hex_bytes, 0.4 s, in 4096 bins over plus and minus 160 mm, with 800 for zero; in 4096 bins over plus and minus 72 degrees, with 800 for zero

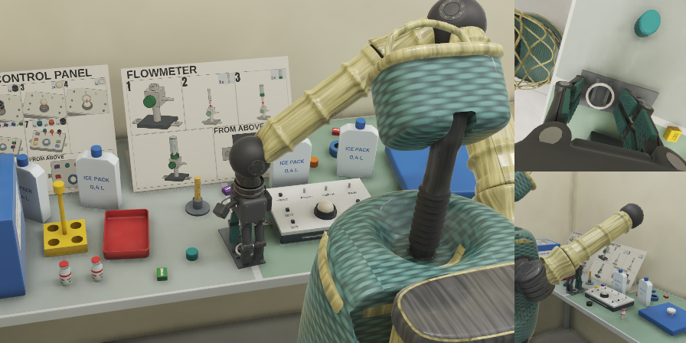R 20 1079 1286, 0 100 0, -36 0 93, 61. Camera 1109, 2 57 82, 100 -4 0

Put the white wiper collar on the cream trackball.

802803806800800800A66
